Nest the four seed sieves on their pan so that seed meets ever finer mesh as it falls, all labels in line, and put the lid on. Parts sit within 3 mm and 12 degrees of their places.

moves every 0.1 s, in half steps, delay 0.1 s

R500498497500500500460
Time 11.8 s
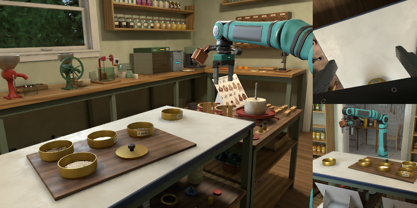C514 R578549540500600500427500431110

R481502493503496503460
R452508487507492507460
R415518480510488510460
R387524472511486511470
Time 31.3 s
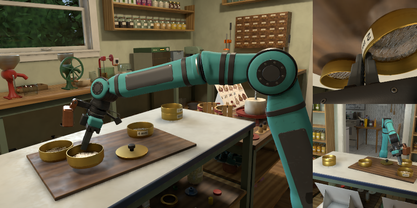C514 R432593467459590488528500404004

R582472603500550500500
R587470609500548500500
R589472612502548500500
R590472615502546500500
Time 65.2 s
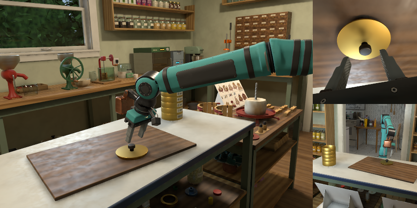C514 R477589471469591527435500424055

R483550514
R485550516
R488540513
R492530509
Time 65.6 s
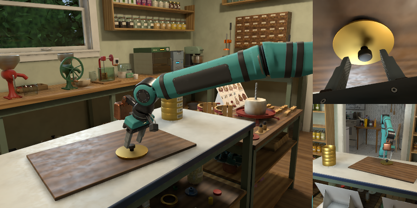C514 R474597473470591527435500424055

R495518504
hold
hold
R502498499500500500460
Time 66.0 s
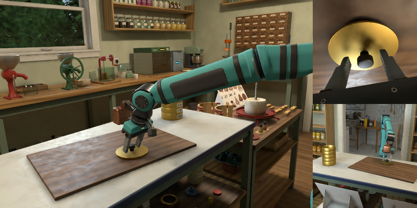C514 R473600474469591527435500424055

R503496500500500500460
R503496500500500500460
R503496500500500500490
R502496499500500500490
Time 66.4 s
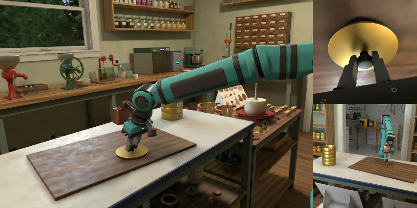C514 R473600474470592527435500424026

R502496499500500500490
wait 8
R509472519501504502500
R518448542501506502500
R530428574501510502500
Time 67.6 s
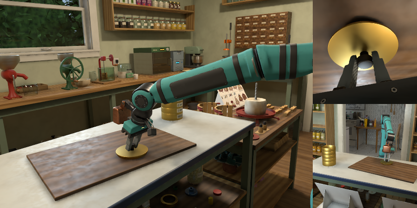C514 R474597476470591527434500425026

R539422599500512500500
R545424615500512500500
R549428625500512500500
R549432628500510500500
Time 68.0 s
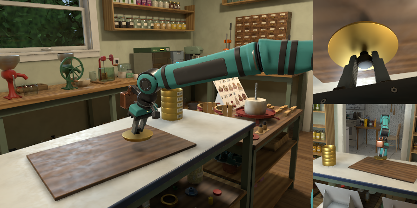C514 R480585493471591528429500429026

R550434629503510500500
R550436629503510500500
R549440629503510500500
R549442630500510500500
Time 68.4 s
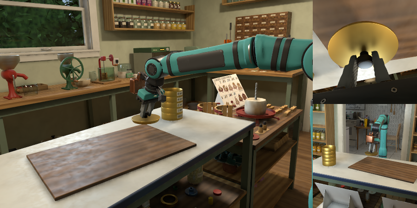C514 R488575515473591530425500434026

R549444632501508499500
R550444631502508501500
R551448632503508500500
R551448633503510500500
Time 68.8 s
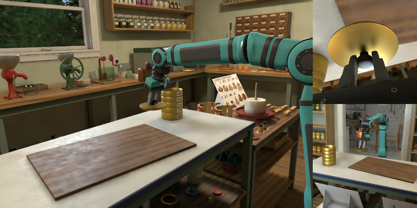C514 R497566539474591532422500437026

R551450634501510498500
R550452634502508501500
R552456633502508501500
R552458634502508501500
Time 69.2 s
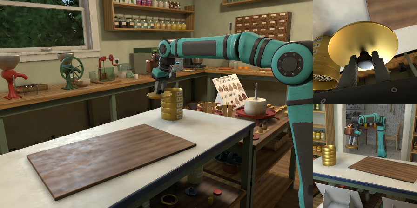C514 R504559559476591533419500441026

R552460635501510498500
R551464635501510498500
R551470636503512500500
R552482634502514501500
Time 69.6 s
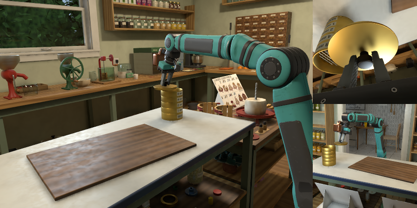C514 R512554581478591534416500445026

R548494627502514501500
R540512603500512500500
R527524572503510499500
R516522537
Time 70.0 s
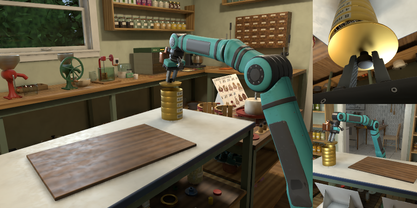C514 R519555600480591535413500451026

hold
hold
R499498497500500500500
hold
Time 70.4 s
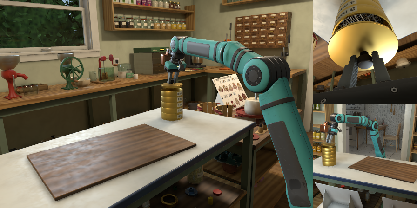C514 R520557602481591537412500453026

hold
R497508496
R497520496
R497530496
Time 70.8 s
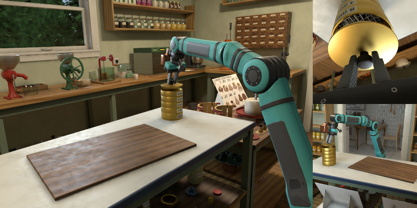C514 R520558602481591536412500453026

R499528497
R500522496
R500516496
hold
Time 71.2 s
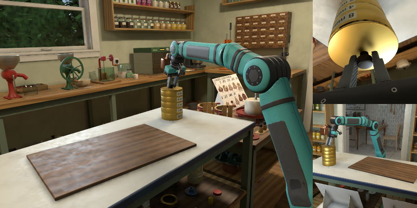C514 R519564602481591536412500453026

hold
hold
R501498498500500500528
hold
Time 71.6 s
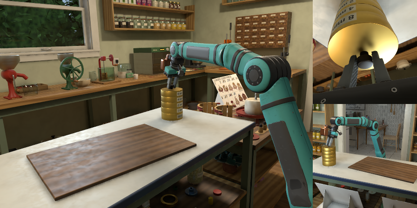C514 R519564602481591536412500453041

hold
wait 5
R497498494
hold
hold
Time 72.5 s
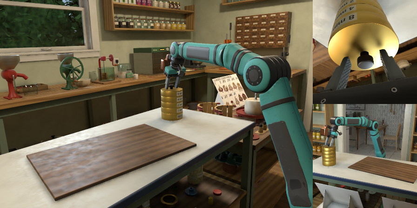C514 R519564602481591536412500453054

hold
hold
R511484479
R521472457
R535456430502500501500
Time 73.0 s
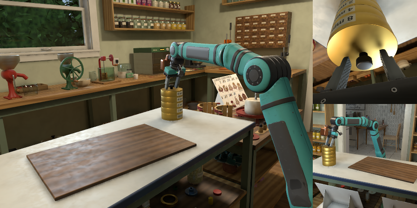C514 R520564600481591536412500453054

R545448413
R549446404
R552446399
R552448399
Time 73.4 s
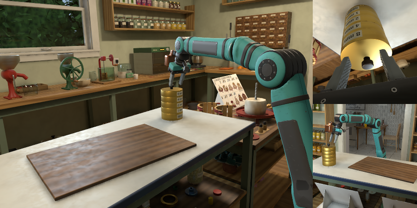C514 R527556587480591537412500453054

R551454400
R546468415
R535484435500500500500
R522494459
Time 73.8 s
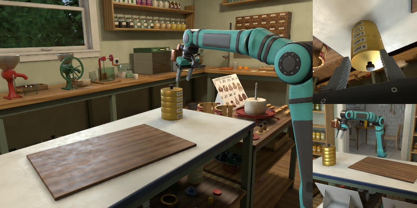C514 R535549572480591537412500453054

hold
R503496490
hold
hold
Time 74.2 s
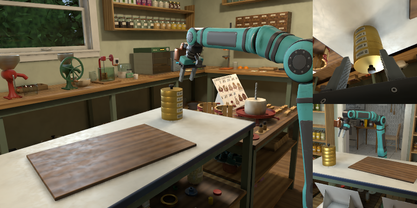C514 R537549568480591537412500453054

hold
hold
hold
hold
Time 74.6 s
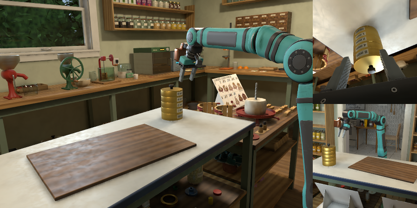C514 R537549568480591537412500453054

hold
hold
hold
hold
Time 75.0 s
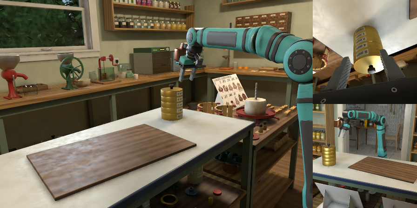C514 R537549568480591537412500453054

done
